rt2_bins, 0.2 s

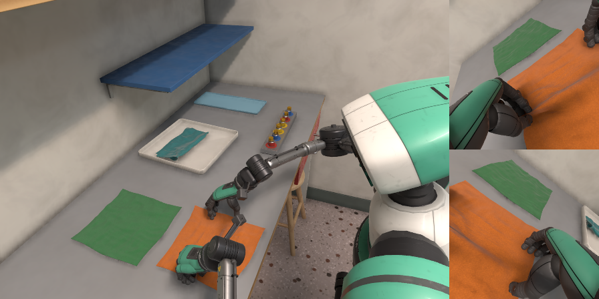R 528 -112 17, -2 11 -99, 100 5 -1, 62, tips 15 8 125, 21 86 126, 4 85 125, -13 86 122, -28 88 109. L 515 89 15, 3 -11 -99, -100 8 -4, 1, tips 15 -39 124, 21 -54 125, 4 -57 125, -12 -50 122, -27 -52 109. Base. Camera 213 526 760, 35 -75 -56, -92 -40 -5

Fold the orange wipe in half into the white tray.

0 128 128 126 128 128 128 89 128 128 128 128 128 128 128 128 128 128 128 128 128 128 128 128 128 128 128 128 128 249 128 128 128 128 128 128 128 128 128 128 128 128 128 128 128 128 128 128
